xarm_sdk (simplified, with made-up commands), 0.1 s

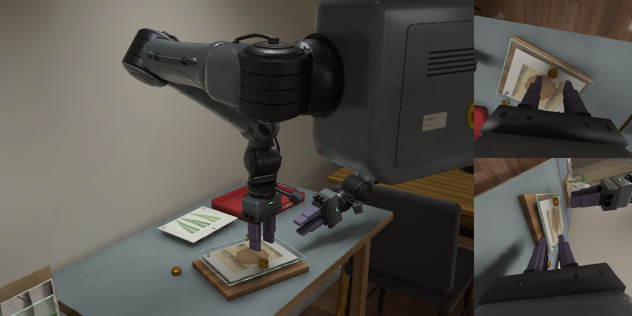R 401 -79 79, -5 95 -30, -2 30 95, 23. L 331 87 110, 0 0 -100, -35 94 0, 42. Base. Camera -587 641 682, 84 -45 -32, -47 -88 -1
right.set_servo_cartesian([400.7, -78.6, 78.9, 107.7, -0.1, -176.8])
right.set_gripper_position(212)
left.set_servo_cartesian([331.0, 87.2, 109.7, 180.0, 0.0, -159.3])
left.set_gripper_position(384)
base.move(0.0, 0.0, 0.0)

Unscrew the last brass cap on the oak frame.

right.set_servo_cartesian([399.1, -74.1, 66.7, 102.0, -0.1, -176.8])
left.set_servo_cartesian([328.5, 85.3, 109.7, 180.0, 0.0, -164.8])
base.move(-0.1, 0.1, 0.0)
